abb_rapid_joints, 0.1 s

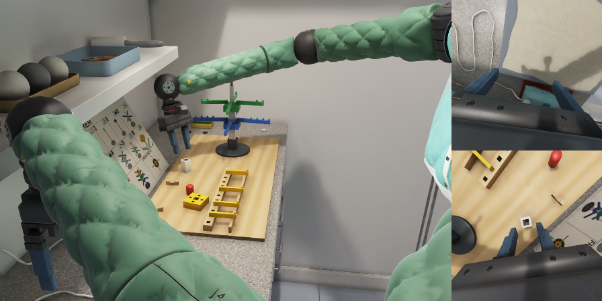R joints 71 55 -83 80 -87 87 -121, 819 -467 98, -21 14 -97, 59 81 -1, 40. L joints 70 50 -68 100 78 -98 46, 808 303 244, 0 0 -100, 0 100 0, 110. Torso joints 873. Base. Camera 488 787 642, 13 -91 -40, -99 -14 -2
T_ROB_R: MoveAbsJ [70.6,55.3,-82.7,79.8,-86.9,86.8,-120.9], vmax, fine, tool0;
T_ROB_R: g_MoveTo 39.6;
T_ROB_L: MoveAbsJ [69.6,50.1,-67.6,99.6,77.9,-98.1,46.1], vmax, fine, tool0;
T_ROB_L: g_MoveTo 110.0;
Set_torso [872.5];
Set_base [0.0,0.0,0.0];

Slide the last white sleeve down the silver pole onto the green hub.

T_ROB_R: MoveAbsJ [70.3,55.4,-82.6,79.9,-86.9,86.3,-120.7], vmax, fine, tool0;
Set_base [-0.1,0.0,0.0];
